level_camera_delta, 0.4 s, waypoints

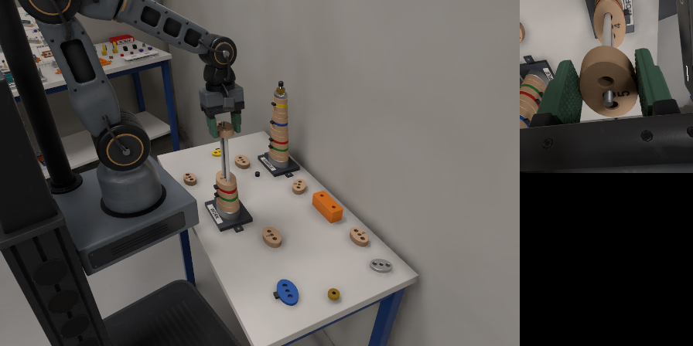R -87 437 844, 5 99 -9, -90 0 -43, 50. Base. Camera 723, 0 56 83, 100 0 0

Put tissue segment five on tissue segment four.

R498516502469501486499 B500500500
